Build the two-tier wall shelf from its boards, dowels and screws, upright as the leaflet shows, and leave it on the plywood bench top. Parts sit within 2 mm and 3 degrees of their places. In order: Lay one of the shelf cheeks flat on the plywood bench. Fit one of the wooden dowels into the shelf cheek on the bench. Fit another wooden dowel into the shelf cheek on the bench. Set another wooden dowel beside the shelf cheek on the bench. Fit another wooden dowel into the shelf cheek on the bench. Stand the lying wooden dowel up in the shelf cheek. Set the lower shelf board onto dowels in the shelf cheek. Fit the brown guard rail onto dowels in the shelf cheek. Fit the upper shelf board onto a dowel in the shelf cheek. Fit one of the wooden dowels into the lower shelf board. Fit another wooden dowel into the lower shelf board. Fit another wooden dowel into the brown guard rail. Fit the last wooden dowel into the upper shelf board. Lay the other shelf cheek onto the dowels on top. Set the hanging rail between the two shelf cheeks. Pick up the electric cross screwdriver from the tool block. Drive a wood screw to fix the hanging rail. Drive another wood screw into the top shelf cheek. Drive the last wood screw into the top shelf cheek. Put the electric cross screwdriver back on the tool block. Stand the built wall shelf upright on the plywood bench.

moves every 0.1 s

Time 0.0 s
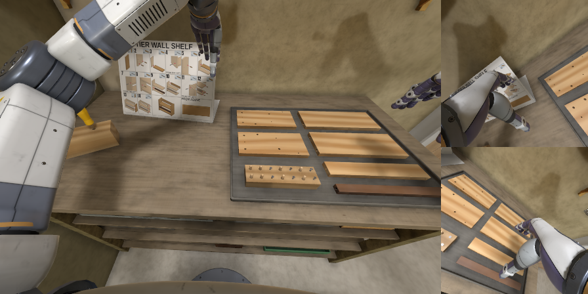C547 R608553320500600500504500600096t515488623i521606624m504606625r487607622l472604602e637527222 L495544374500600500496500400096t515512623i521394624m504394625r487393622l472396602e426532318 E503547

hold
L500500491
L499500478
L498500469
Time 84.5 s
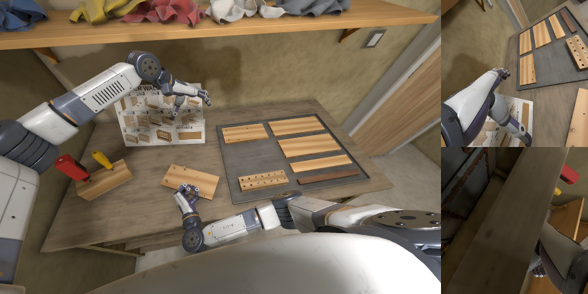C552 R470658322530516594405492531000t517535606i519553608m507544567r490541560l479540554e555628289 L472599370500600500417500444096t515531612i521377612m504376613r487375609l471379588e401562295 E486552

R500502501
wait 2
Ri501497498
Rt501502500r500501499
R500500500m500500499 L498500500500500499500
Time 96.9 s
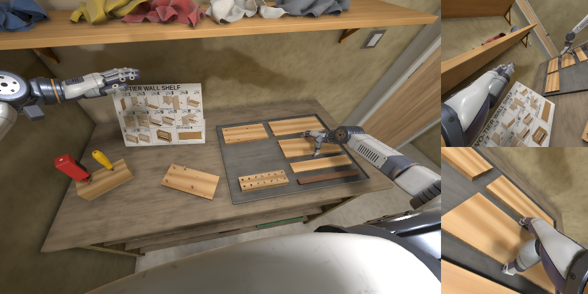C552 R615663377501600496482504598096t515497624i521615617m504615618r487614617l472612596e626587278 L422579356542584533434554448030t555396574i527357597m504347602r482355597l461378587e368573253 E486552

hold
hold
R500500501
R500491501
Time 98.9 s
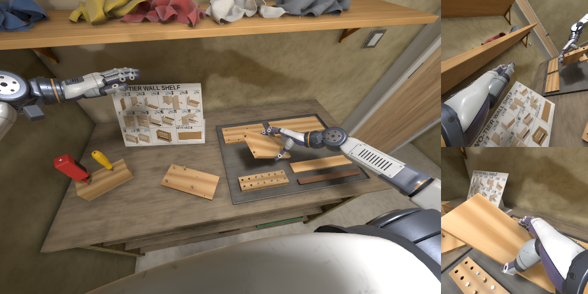C552 R550632351437576486459482589096t514497624i521615617m504615618r487615617l472612596e630586266 L422579356542585533434553448030t555396574i527357597m504347602r482355597l460378586e368573253 E486552

R458486488495503519500e489524494
R459487488495504519500
R459486489495505519500 Ll500499498
R459487489495506518500
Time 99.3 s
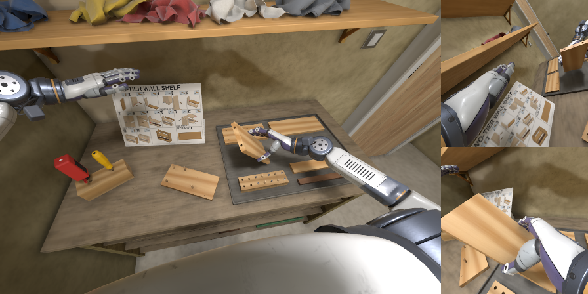C552 R532626346418555486469479593096t514497624i521615617m504615618r487615617l472612596e625597264 L422579356542585533434553448030t555396574i527357597m504347602r482355597l461378587e368573253 E486552

R458487489495507518500
R458487490495508518500 Ll499498497
R457488490495508517500
R455488491495509517500e487513511
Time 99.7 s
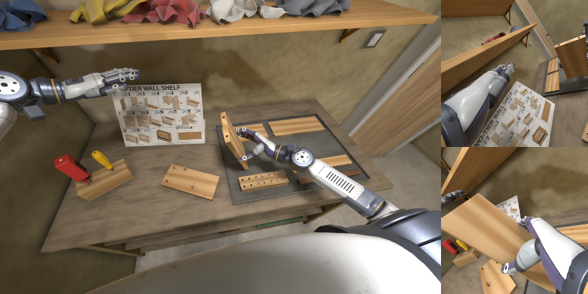C552 R514620343406532492485480597096t514497624i521615617m504615618r487615617l472612596e618606262 L422579356542585533434553448030t555396574i527357597m504347602r482355597l461379588e368573253 E486552

R452487491495509516500t503556491i500474506r500489504
R452488491495509515500
R452489491495510513500e480509533
R450491492495510511500t504556491r500492503
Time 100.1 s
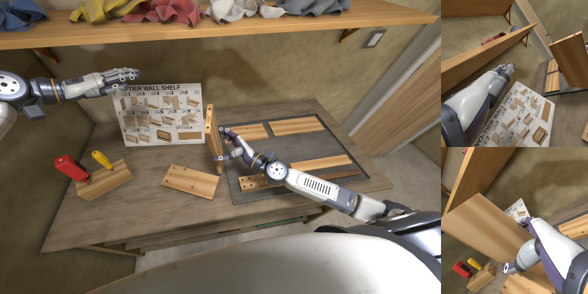C552 R494614339401510504502486599096t514497624i521615617m503615618r487615617l472612596e612609274 L422579356542585533434553448030t555396574i527357597m504347602r482355597l460379588e368573253 E486552

R447491491495509510500
R445491492496509508500
R445492492496508506500
R444493492496507503500r501493502
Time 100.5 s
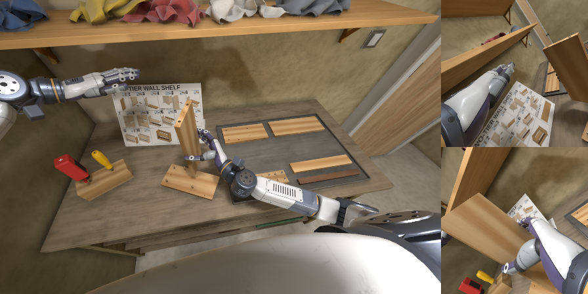C552 R471610336401499516516494598096t514497624i521615617m503616618r487615617l472612596e592622281 L422578356542585533434553448030t555396574i527357597m504347602r482355597l460379587e368573253 E486552

R446495493496506501500
R448496493497505500500
R454498494497504499500r500489504
R465503495498503499500
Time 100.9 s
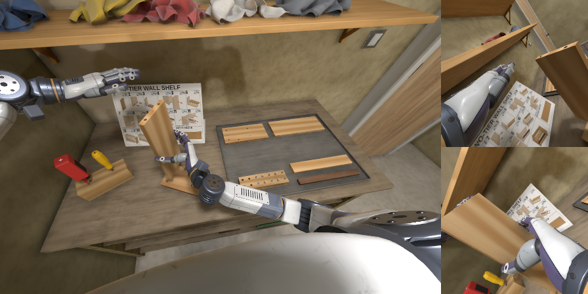C552 R450609334403499524524499597096t514497624i521616617m503616618r487615617l472612596e568629283 L422579356542585533434553448030t555396574i527357597m504347602r482355597l460379587e368573253 E486552

R477508497499502500500
R489514498499501500500t505556491r500492503
R496516499r500493502
R500513500
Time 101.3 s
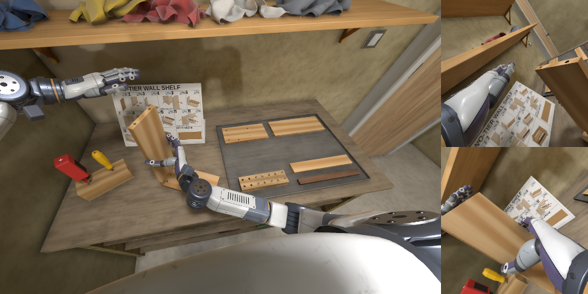C552 R443614333403500526526500597096t515497624i521616617m503615618r487615617l472612596e561631280 L422579356542585533434553448030t555396574i527357597m504347602r482355597l460379587e368573253 E486552

hold
Rr501490503
hold
Rt503556491r501489504
R500500500501500499500 L503500499
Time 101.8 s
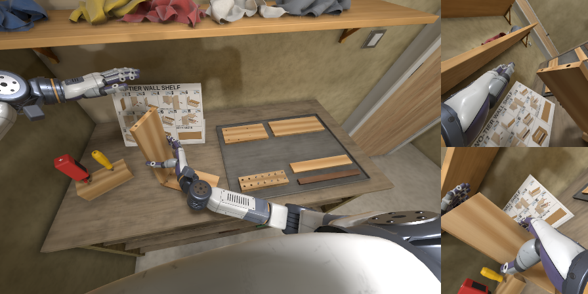C552 R443615333403500525525500597096t515497624i521616617m503615618r487615617l472612596e561631280 L422579356542584533434553448030t555396574i527357597m504347602r482355597l460378587e368573253 E486552

R500503500503500499500 L511501497500499500500
R500504501504499499500r500493502 L521502495500498501500
L532502492500497501500
R500500500 L539502490500497501500e498494499
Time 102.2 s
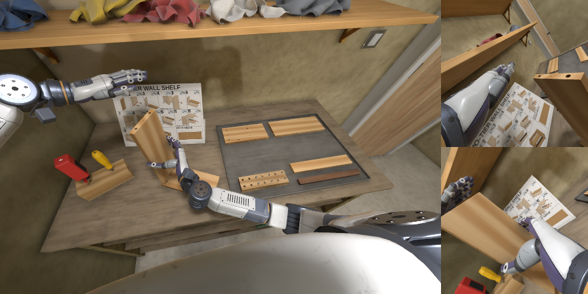C552 R443616333403500525525496597096t515497624i521616617m503615618r487615617l472612596e562631280 L428579355541585534434553446030t555396574i527357597m504347602r482355597l460378587e368573252 E486552

Rr501490503 L540503488500497500500
Rt502556491r501489504 L538503488
L533504488500498499500
L527506491
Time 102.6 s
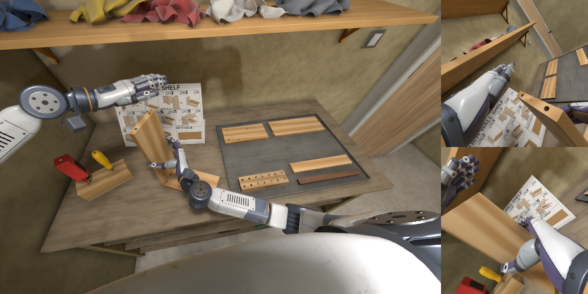C552 R443616333403500525525496597096t515497624i521616617m503615618r487615617l472612596e562631280 L446581350539585535436553444030t555396574i527357597m504347602r482355597l460378587e368571253 E486552

Rr500493502 L518511494
L510515497
L504518498
Rr501489504 L501515499
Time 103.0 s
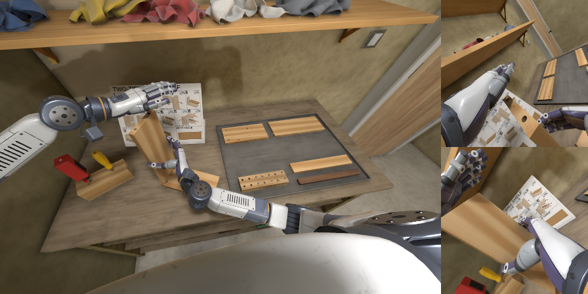C552 R443616333403500525525496597096t514497624i521616617m503616618r487615617l472612596e562631280 L451586348539585535437553443030t555396574i527357597m504347602r482355597l460378587e368574253 E486552

L500509500
hold
Rr500492503
Rr500493502
hold
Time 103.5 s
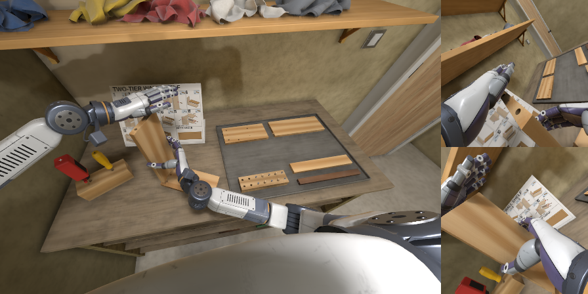C552 R443616333403500525525496597096t514497624i521616617m503616618r487615617l472612596e562631280 L451589348539585535437553443030t555396574i527357597m504347602r482355597l460378586e369575253 E486552

R500500500500501499500 L500502499
R501501500r501489504 L500505499
R500503499 L500509499
R500504499 L500510500
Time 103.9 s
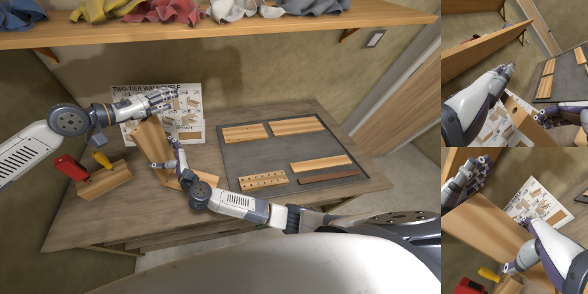C552 R443617333403501526525496597096t514497624i521616617m503616618r487615617l472612596e562631280 L451590348539585535437553443030t555396574i527357597m504347602r482355597l460378586e369575252 E486552

R500505500r500493502 L500511500
R500504500 L501510500
R500503500 L501509499e499500498
Rr500490503 L500506500
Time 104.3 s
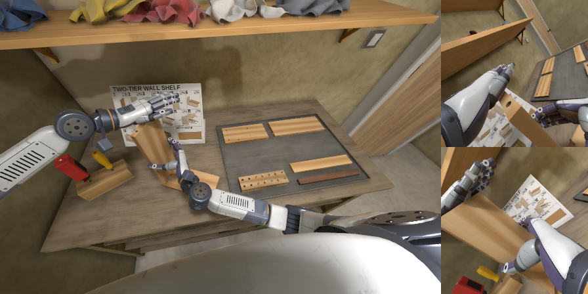C552 R443619333403501525525496597096t515497624i521616617m503616618r487615617l472612596e562631279 L451595348539585535437553443030t555396574i527357597m504347602r482355597l460377586e369577252 E486552

Rr500488504 Lt499500500
L500502500
hold
Rm500485502r501490503 Lt501500500
Lt502500500
Rt501535499i500484505m500491502r500494502 L500504500l500499498
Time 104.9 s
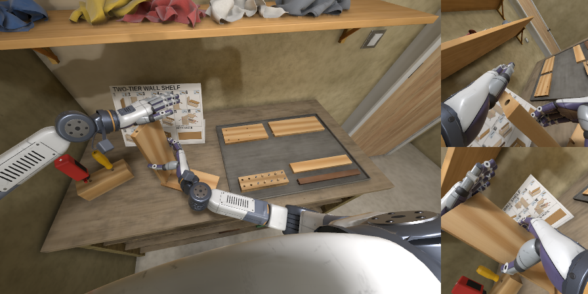C552 R443619333403501525525496597096t515497624i521616617m503615618r487615617l472612596e561631279 L451595348539585535437553443030t555396574i527357597m504347602r482355597l460377586e369576252 E486552

Rt500506501i500497501m500499501r500499500 L500512500
Rt500498500i500502499m500502499r500502499l500502499 L500519500
Rt500497500i500504497m500504497r500504497l500504497 L500524500
R500499500t501492498i501509493m501508493r500506495l500506494 L501528501
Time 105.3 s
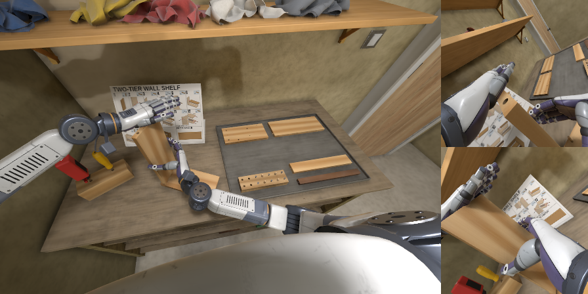C552 R443619334403501525525496597096t514494624i520619615m503618617r487617615l472615595e561632280 L450598348539585535437552443029t556396574i527357597m504347602r482355597l460378587e369578252 E486552

Rt501480493i501511492m501513490r501511491l499506494 L501532501501500499500
Rt501477488m501510493r501511491l498506494 L500540501t501501501
Rt502483490m500505497r501504497l499504496 L500552501t501501501
Rt499493494m500498502r500498502 L499501503500500500500
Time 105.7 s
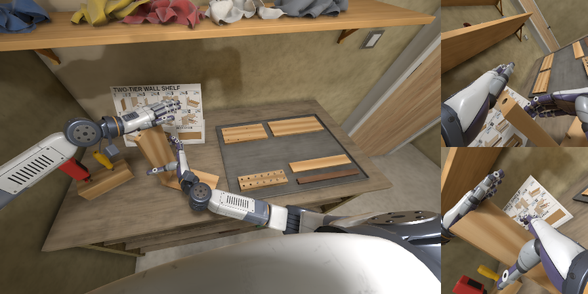C552 R443619334403501525525495597096t516471614i521629607m504630608r488628606l471620589e561632281 L449602350538586535437551442029t555396574i527357597m504347602r482355597l460378587e369580254 E486552

Rt499498498i500498502m500494505 L498500504
Ri500495505
Ri500495505m500497503 L500506501503500496500
Lt499500500
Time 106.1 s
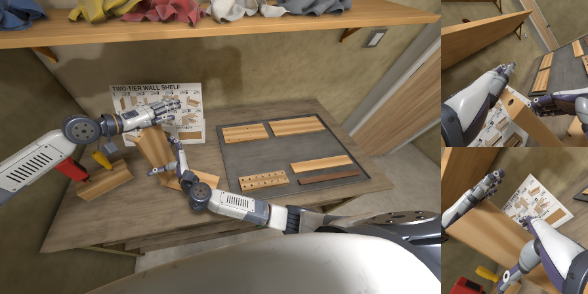C552 R443619333403501525525496597096t515469612i521625611m504624613r488625609l471621589e562631278 L450601348537587533437550441030t556397575i527356597m504347602r482355597l461378587e370579252 E486552

L501501499t499499500
R502501501t500503502i500493505m500495505r500494505l501494506 L500500502
R510501499t500509506i500487509m500488509r500488509l501489510 L500492501502500499500
R522500495500499500500t500511506i500487508m500488508r500488508l501488510 L500480498503500499500t497499500
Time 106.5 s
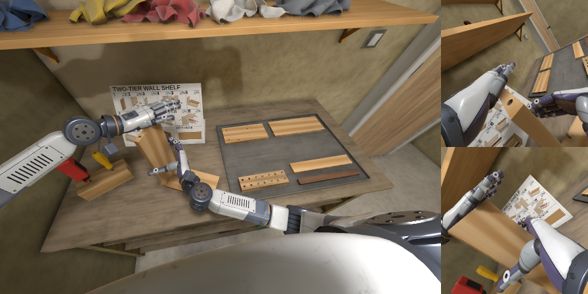C552 R445619333403501525525496597096t515472614i521618617m504619618r488620614l472615594e563631278 L450601348538586534437551442030t556396574i527356597m504347602r482355597l461378587e370579251 E486552

R538502495500496500500t500509505i500487508m500486507r500487507l500489508 L494467497503501499500t495498500
R549504499500492499500t500505503i500488505m500487504r500487504l500489507 L484461500503502499500t497499500
R554508507500487498500t500504502i500489503m500488502r500488503l500490506 L470467506502502499500t500500499
R554509513500485497500t500505503i500491502m500489501r500489501 L459476512500503499500t501500500e496491496
